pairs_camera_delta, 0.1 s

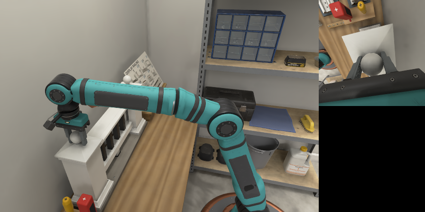R -312 133 812, 1 84 54, -97 -13 22, 47. Base. Camera 1637, -1 -84 -54

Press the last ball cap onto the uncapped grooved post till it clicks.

position x=+0 y=+12 z=+8 grip=-10
